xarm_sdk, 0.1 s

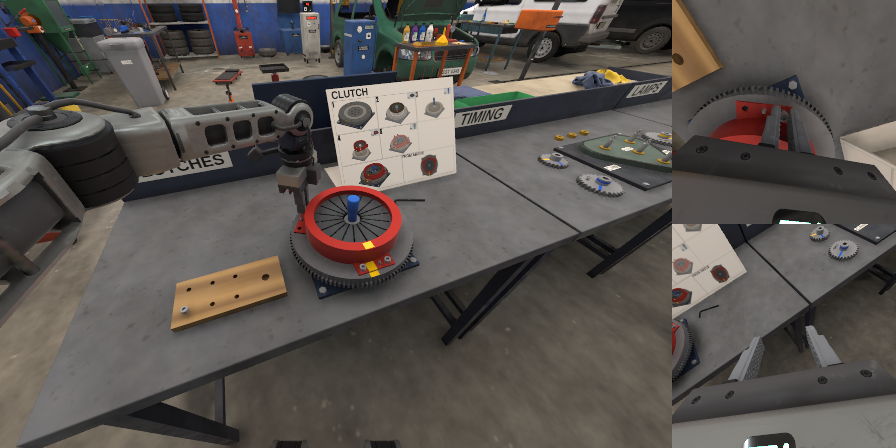R 343 -530 228, 76 -7 -64, -9 -100 0, 60. L 555 79 81, 0 0 -100, 96 -26 0, 11. Base. Head 0 44. Camera 122 0 439, 72 0 -70, 0 -100 0
right.set_servo_cartesian([343.5, -530.4, 228.4, 179.9, -50.1, -5.0])
right.set_gripper_position(460)
left.set_servo_cartesian([555.1, 79.0, 81.3, 180.0, 0.0, 74.7])
left.set_gripper_position(88)
base.move(0.0, 0.0, 0.0)
head.move(0.0, 44.1)

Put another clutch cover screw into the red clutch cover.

left.set_servo_cartesian([555.0, 79.1, 75.8, 179.8, 0.0, 74.7])
left.set_gripper_position(0)
head.move(0.1, 44.1)
